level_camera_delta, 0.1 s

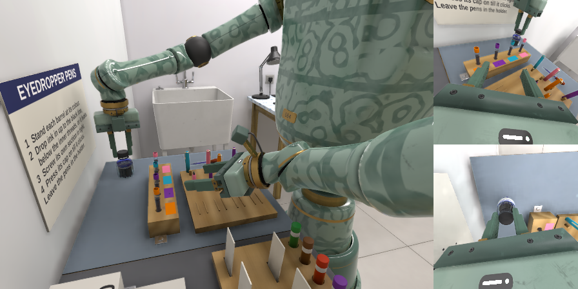R -275 289 632, -1 100 0, 91 1 42, 29. L -36 269 455, -84 34 42, 45 -1 89, 68. Base. Camera 367, 0 39 92, 100 0 0

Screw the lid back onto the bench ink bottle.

R500500500500500500490 L500500500
